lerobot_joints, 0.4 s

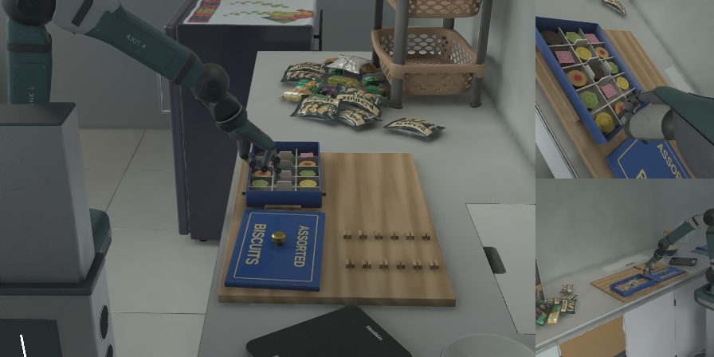R joints 73 -1 128 25 0, 193 -394 87, -5 15 -99, 29 -95 -15, 0, tips 33 78 95, 29 110 121, 5 41 64. Torso joints 535. Base. Camera -1228 -470 783, 90 3 -44, 2 -100 -1
{"j1.pos": 73.4, "j2.pos": -1.4, "j3.pos": 128.4, "j4.pos": 24.8, "j5.pos": -0.4, "grip.pos": 0, "thumb_x.pos": 32.9, "thumb_y.pos": 77.9, "thumb_z.pos": 94.8, "index_x.pos": 28.6, "index_y.pos": 109.5, "index_z.pos": 121.0, "middle_x.pos": 5.3, "middle_y.pos": 40.7, "middle_z.pos": 63.5, "t1.pos": 535.1, "forward.pos": 0.0, "left.pos": 0.0, "turn_left.pos": 0.0}

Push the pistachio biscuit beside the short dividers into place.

{"j1.pos": 68.0, "j2.pos": -3.1, "j3.pos": 135.1, "j4.pos": 19.8, "j5.pos": -0.1, "grip.pos": 0, "thumb_x.pos": 32.9, "thumb_y.pos": 77.8, "thumb_z.pos": 94.8, "index_x.pos": 28.7, "index_y.pos": 109.6, "index_z.pos": 121.0, "middle_x.pos": 5.3, "middle_y.pos": 40.7, "middle_z.pos": 63.4, "t1.pos": 535.0, "forward.pos": -0.1, "left.pos": 0.0, "turn_left.pos": 0.0}
